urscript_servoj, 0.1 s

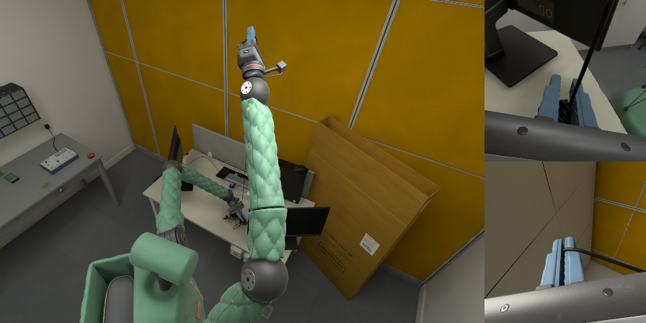R joints 150 -2 -80 59 13 -3 17, 456 407 1487, 16 84 52, 48 40 -78, 2. L joints 18 87 -64 89 0 55 41, 534 632 135, 38 -84 -38, -92 -37 -11, 14. Torso joints 827. Camera 199 -455 1793, 20 69 -69, 97 -25 3
servoj([2.6161, -0.0264, -1.3949, 1.0337, 0.2190, -0.0542, 0.3012]) # right
rq_move(249) # right
servoj([0.3128, 1.5197, -1.1218, 1.5576, -0.0003, 0.9675, 0.7130]) # left
rq_move(223) # left
set_torso([0.827])

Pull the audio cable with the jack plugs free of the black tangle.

servoj([2.6359, -0.0333, -1.4120, 0.9894, 0.2270, -0.0196, 0.3065]) # right
rq_move(255) # right
servoj([0.3100, 1.5108, -1.1244, 1.5458, 0.0048, 0.9756, 0.7034]) # left
rq_move(224) # left
